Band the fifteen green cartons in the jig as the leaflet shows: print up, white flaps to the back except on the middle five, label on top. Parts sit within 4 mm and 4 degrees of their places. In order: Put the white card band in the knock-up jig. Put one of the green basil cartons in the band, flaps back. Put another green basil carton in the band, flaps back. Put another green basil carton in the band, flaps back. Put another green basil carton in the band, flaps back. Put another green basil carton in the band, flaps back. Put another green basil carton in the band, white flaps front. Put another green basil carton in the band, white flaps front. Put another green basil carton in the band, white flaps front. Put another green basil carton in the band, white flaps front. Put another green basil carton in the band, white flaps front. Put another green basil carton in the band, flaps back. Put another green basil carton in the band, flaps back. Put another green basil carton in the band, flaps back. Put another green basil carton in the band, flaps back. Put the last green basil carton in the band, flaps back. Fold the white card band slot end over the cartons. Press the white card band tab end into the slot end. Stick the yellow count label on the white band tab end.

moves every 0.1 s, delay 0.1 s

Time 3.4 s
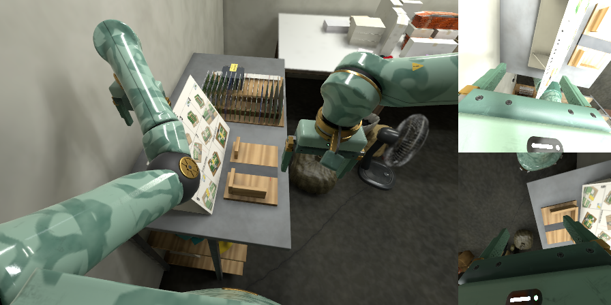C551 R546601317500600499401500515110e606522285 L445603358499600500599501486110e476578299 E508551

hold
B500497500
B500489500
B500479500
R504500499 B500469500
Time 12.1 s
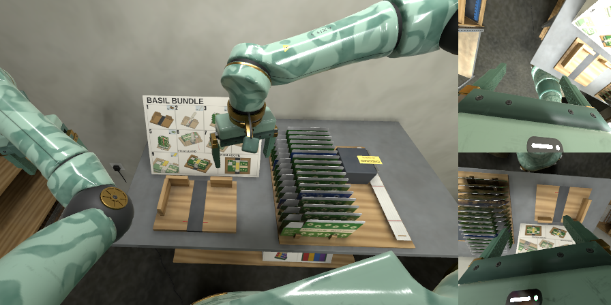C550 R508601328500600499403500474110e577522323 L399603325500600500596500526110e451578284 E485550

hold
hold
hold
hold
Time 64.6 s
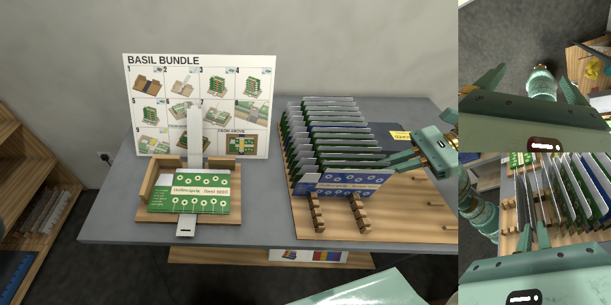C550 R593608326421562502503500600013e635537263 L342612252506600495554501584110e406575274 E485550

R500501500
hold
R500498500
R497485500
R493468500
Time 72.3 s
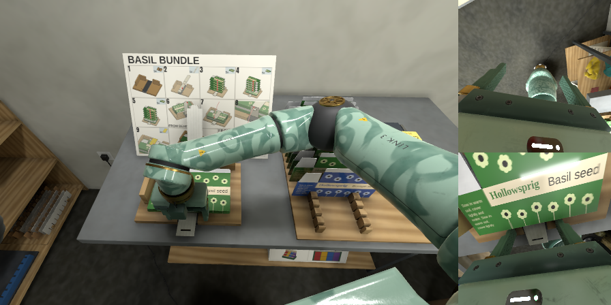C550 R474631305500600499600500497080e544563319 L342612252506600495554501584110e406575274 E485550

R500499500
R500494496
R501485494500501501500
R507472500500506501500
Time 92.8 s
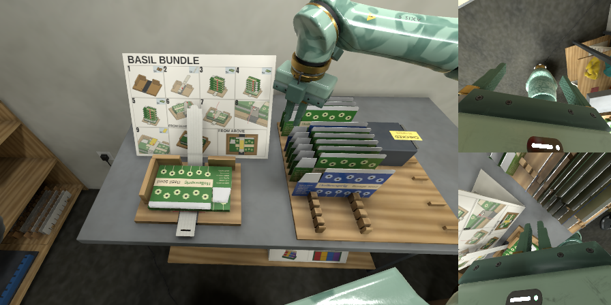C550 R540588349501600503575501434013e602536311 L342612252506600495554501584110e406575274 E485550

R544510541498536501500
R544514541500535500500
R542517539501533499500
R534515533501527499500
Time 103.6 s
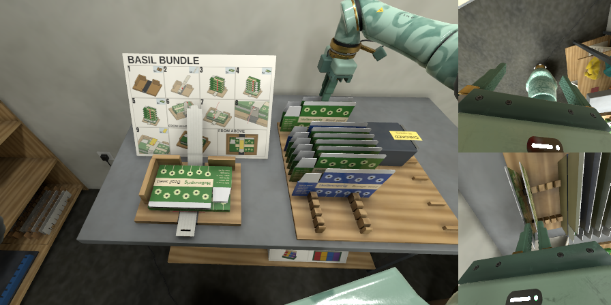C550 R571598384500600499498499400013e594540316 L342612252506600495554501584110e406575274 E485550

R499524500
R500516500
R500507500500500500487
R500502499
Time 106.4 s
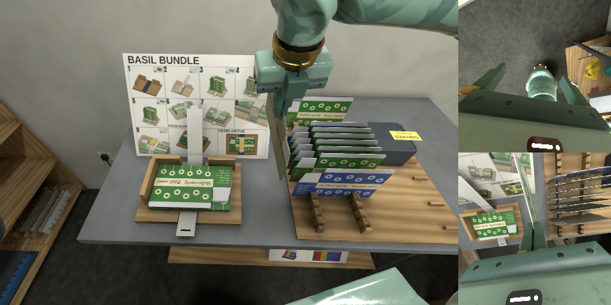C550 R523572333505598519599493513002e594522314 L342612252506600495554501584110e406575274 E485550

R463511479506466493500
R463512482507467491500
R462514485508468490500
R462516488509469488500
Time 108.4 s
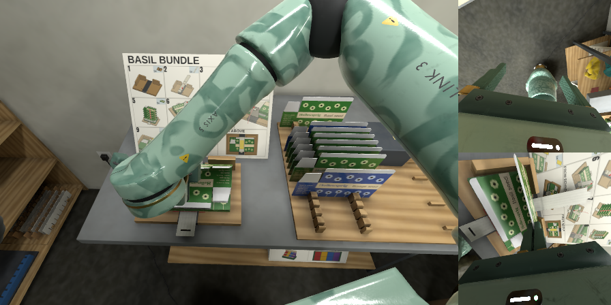C550 R476602323503577564501436577002e528520316 L342612252506600495554501584110e406575274 E485550

R499507503500500500528
R499503501
hold
hold
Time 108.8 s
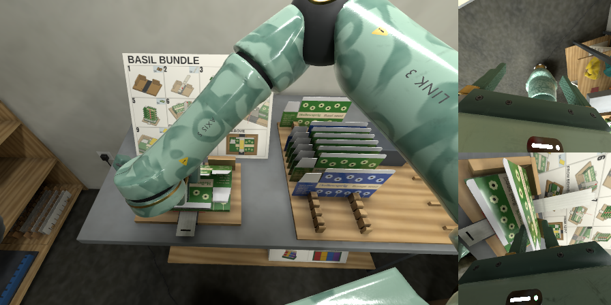C550 R475605324503577564502436577030e528522316 L342611252506600495554501584110e406575274 E485550

R501500499
R500506496
R500512491
R500519487
R500524484
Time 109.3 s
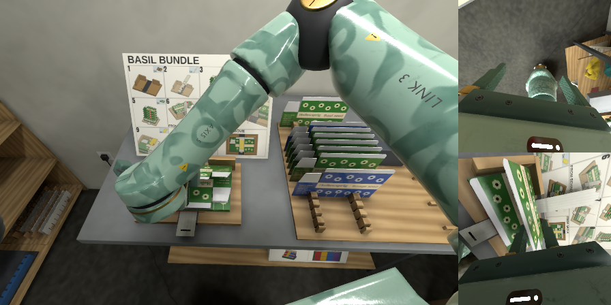C550 R475607322503576564502436576030e526524316 L342611252506600495554501584110e406575274 E485550

R500524485
R500520487
R500515490
R501510491
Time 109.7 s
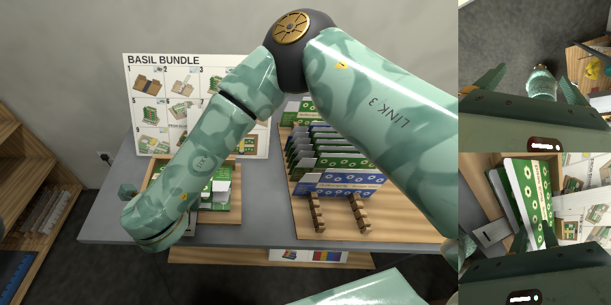C550 R475618316503576564501436576030e520532314 L342611252506600495554501584110e406575274 E485550

R500505488
R501499486498501501500
R506487494493508506500
R514474504487517511500
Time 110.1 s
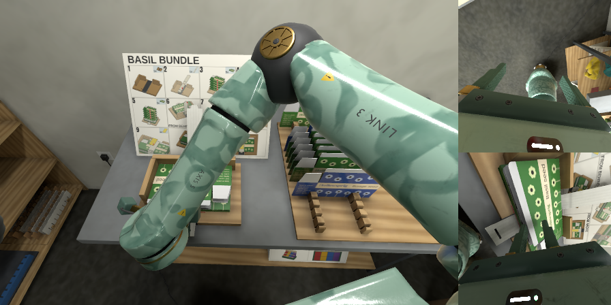C550 R475620311503577564502436577030e518533313 L342612252506600495554501584110e406575274 E485550

R521469510484523514500
R526469513484527515500
R531473513487530514500e562503515
R535476513489532512483
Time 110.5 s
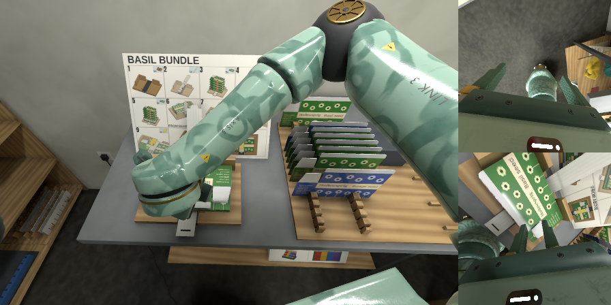C550 R483608314504590544539458582030e540530321 L342611252506600495554501584110e406575274 E485550

R538479513490534511500
R540481513491534511500
R540482513491534510500
R539482515491534510500
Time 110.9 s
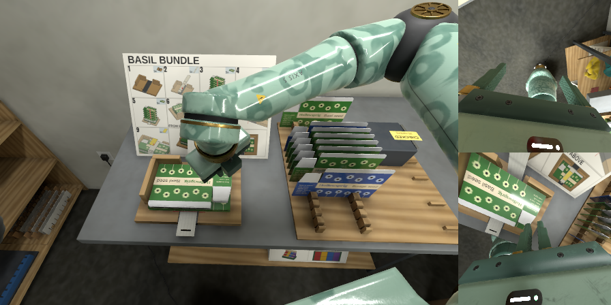C550 R501597321504597526584482551013e571533323 L342612252506600495554501584110e406575274 E485550

R538484518492534509500
R538487523494535507500
R538490530495535505500
R538492535495535504500
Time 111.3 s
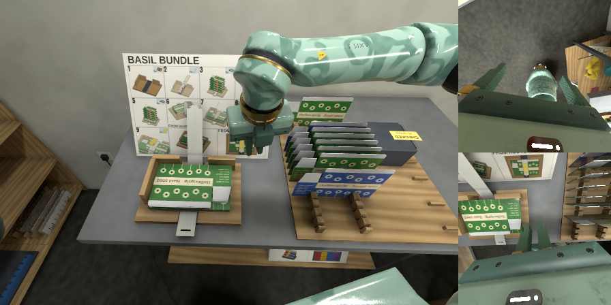C550 R516592328502599514600497509013e587535319 L342612252506600495554501584110e406575274 E485550

R538494538495536504500
R538495540496536503500
R537496541497535502500
R537497542497535502500
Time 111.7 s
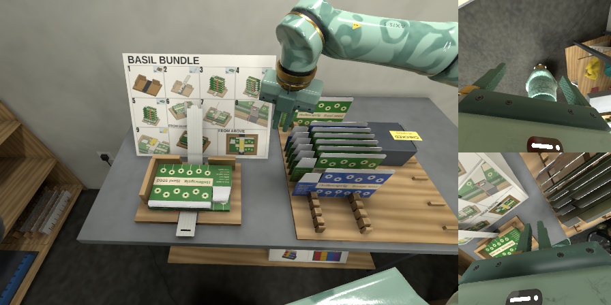C550 R532589345501600505590501456013e598536313 L342612252506600495554501584110e406575274 E485550

R538499543497535502500
R537503543498534501500
R537508544499532500500
R537512544500530500500
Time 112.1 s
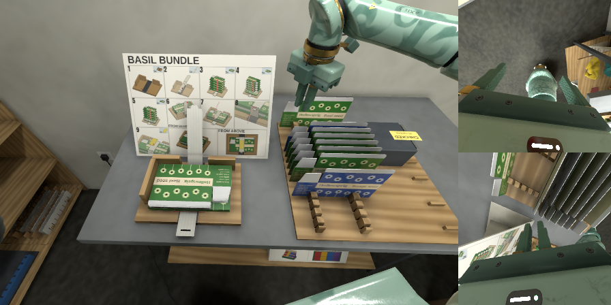C550 R549589364500600500555500416013e600537312 L342612252506600495554501584110e406575274 E485550

R536514543500528500500
R535515542501527500500
R529512536501523499500
R521509527501517499500
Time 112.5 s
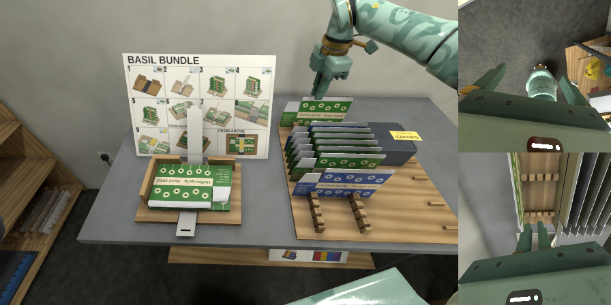C550 R565595382499600499513499401013e593540316 L342612252506600495554501584110e406575274 E485550

R511505514501508499500
R503502505501502499500
hold
R499499500
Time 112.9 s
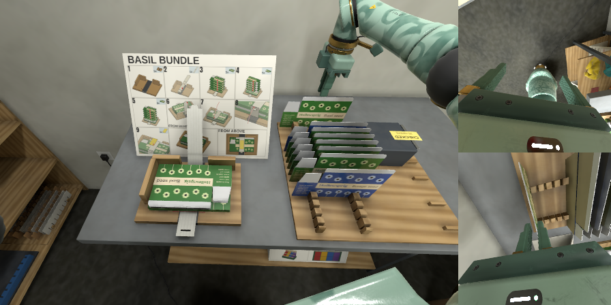C550 R571597390499600499497499400013e585541319 L342612252506600495554501584110e406575274 E485550

R500501500
R500513500
R499524500
R500521500501500500500
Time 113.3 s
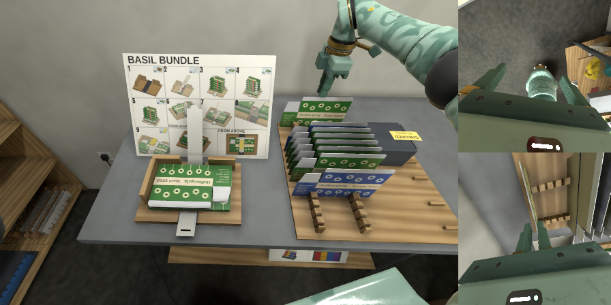C550 R571600390500600499497499400013e585542319 L342612252506600495554501584110e406575274 E485550

R500511500501500500487
R500504499
R500501499
hold
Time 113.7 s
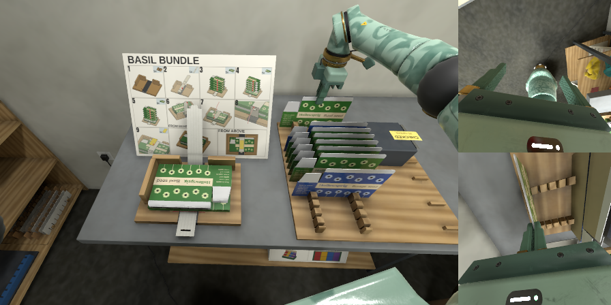C550 R571606390500600500497500400002e585546319 L342612252506600495554501584110e406575274 E485550

R500498500
R500485500
R500468498
R500452492
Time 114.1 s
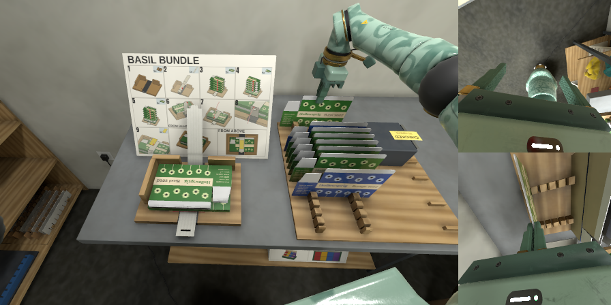C550 R571604390500600500498500400002e585544319 L342612252506600495554501584110e406575274 E485550

R499444485
R499442479
R498443475499498500500
R492452471500491500500
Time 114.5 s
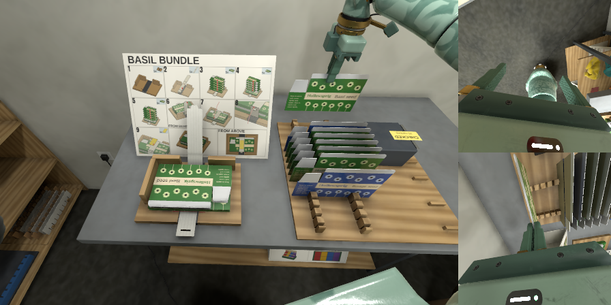C550 R571581385500600501497501400002e593533316 L342612252506600495554501584110e406575274 E485550

R485464467500483499500
R477480464500474499500
R472494464500467499500
R469501464501464499500
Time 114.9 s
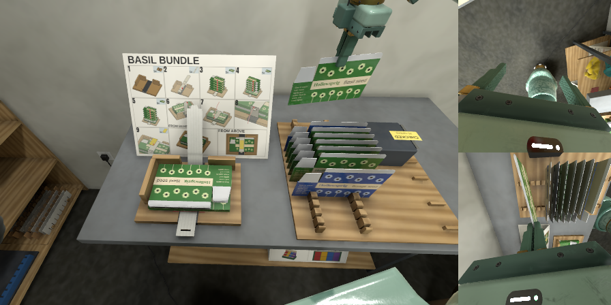C550 R564565371501600502522502402002e601526310 L342612252506600495554501584110e406575274 E485550

R469501464501464499500
R469501465501465498500
R468502466501464498500
R466505467502464497500
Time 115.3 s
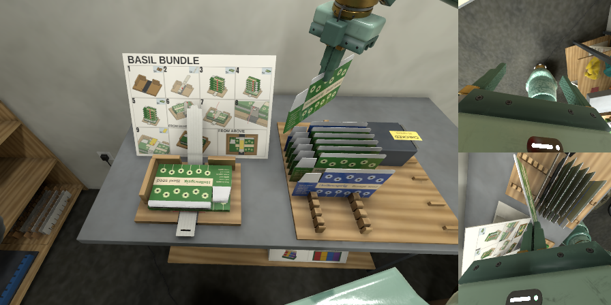C550 R551566356501600505568503427002e605525308 L342612252506600495554501584110e406575274 E485550

R465507469503464496500
R464508472504465495500
R463509474505465495500
R463510474505465494500
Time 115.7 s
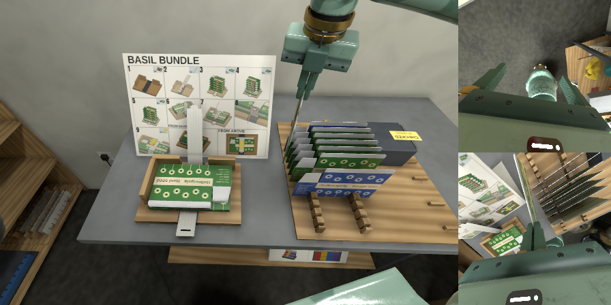C550 R534569341504599512598499479002e598524312 L342612252506600495554501584110e406575274 E485550

R463510474505465494500
R462510475506465494500
R462511476506466494500
R462512479506467492500
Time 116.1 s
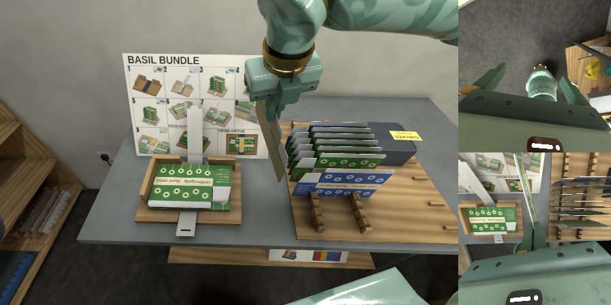C550 R520573332504597522596490525002e589523316 L342612252506600495554501584110e406575274 E485550

R462513482507467490500
R463514486508468489500
R463515488510468488500
R462515490511469487500
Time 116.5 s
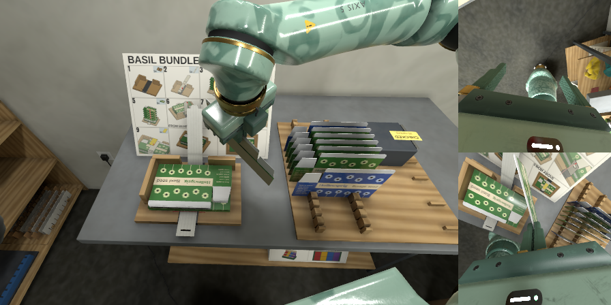C550 R503579324505594534570473566002e571519321 L342612252506600495554501584110e406575274 E485550

R462516492511470486500
R461522494512471485500
R462527497513474486500
R470529500512480489500
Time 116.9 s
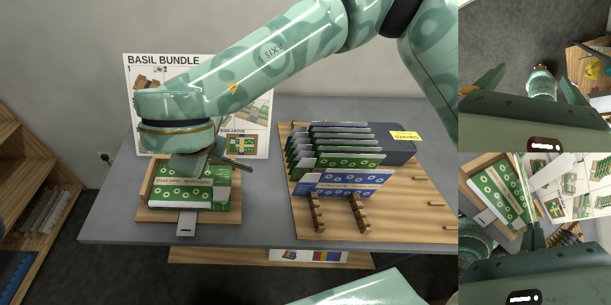C550 R486587320505585552526449582002e546516320 L342612252506600495554501584110e406575274 E485550

R480525502510488493500
R490515502506494497500
hold
hold
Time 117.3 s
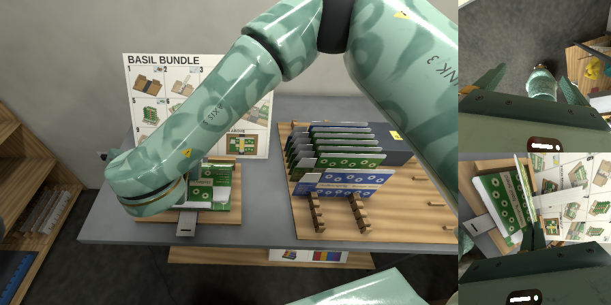C550 R477598321502576565501435576002e530519316 L342612252506600495554501584110e406575274 E485550

hold
R499503502
R498507504
R498510505
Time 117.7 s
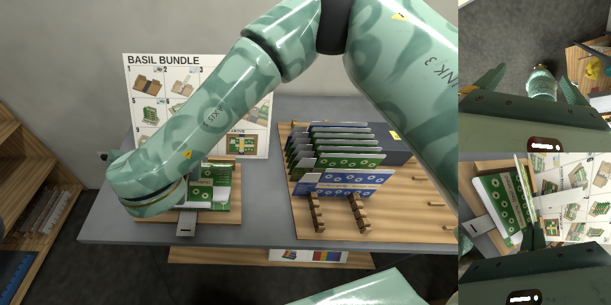C550 R477598321502576564502436576002e530519316 L342612252506600495554501584110e406575274 E485550

R498512505
R499510504
R499507503500500500528
hold
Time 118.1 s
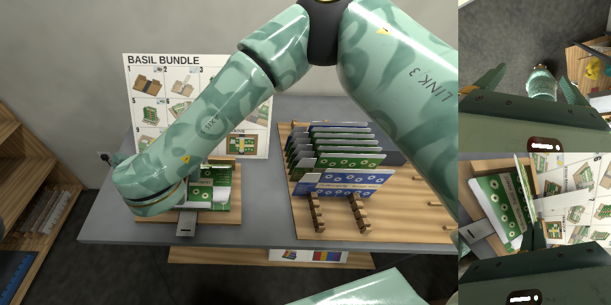C550 R476603324503576564502436576002e529523317 L342612252506600495554501584110e406575274 E485550

hold
hold
R500501499
R500506496e495501498
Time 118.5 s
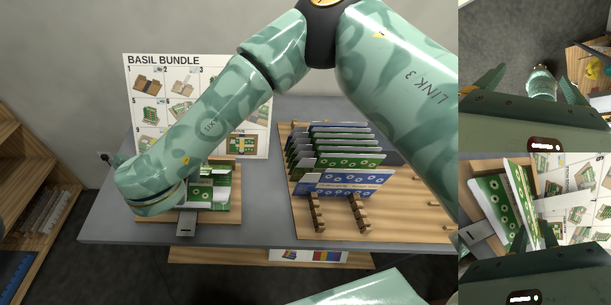C550 R475604324503577564502436577030e529524317 L342612252506600495554501584110e406575274 E485550

R500512492e490502496
R500519487e486508495
R500524484e486514496
R500523485
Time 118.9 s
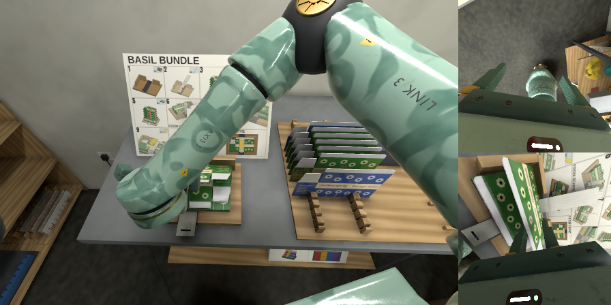C550 R475609321503576564502436576030e525526316 L342612252506600495554501584110e406575274 E485550

R500520487
R500515489
R500510491
R500505488
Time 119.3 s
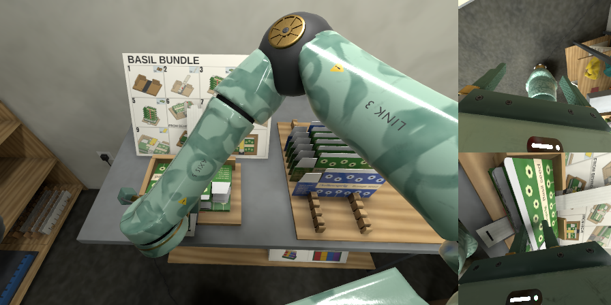C550 R475619315503576564502436576030e519532313 L342611252506600495554501584110e406575274 E485550

R501499487499500501500
R508483497496498506500
R518468510493496511500
R529462518491495513500
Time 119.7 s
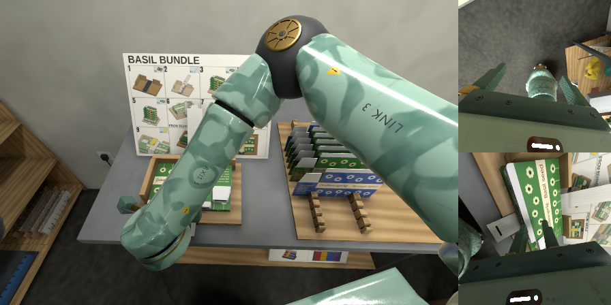C550 R477617312499578563503438578030e522530315 L342612252506600495554501584110e407575275 E485550

R537463521490495514500
R543468521490495514500
R548472520491495513483
R552476520491495512500
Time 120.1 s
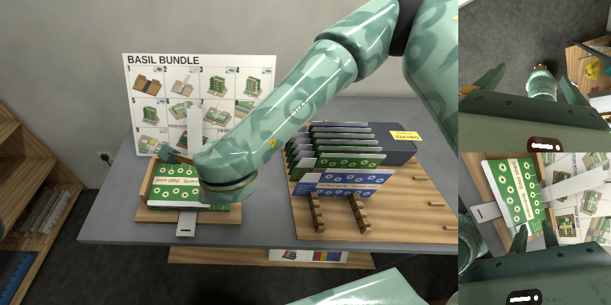C550 R491601320478584550509451587030e560522322 L342612252506600495554501584110e406575274 E485550

R553479519491496512500
R554482517491496512500
R555485515491496512500
R557487513491496512500
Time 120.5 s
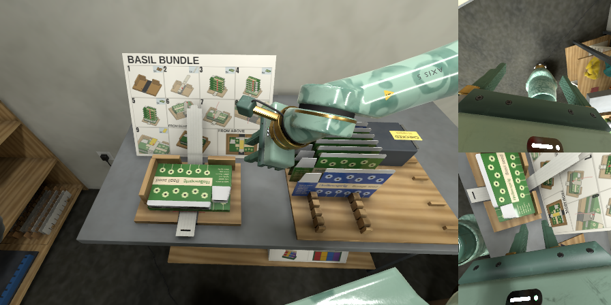C550 R514592328459584536510465593016e606525307 L342611252506600495554501584110e406575274 E485550

R557489511492496512500
R558492509492496512500
R559496507491496511500
R560500503491495510500
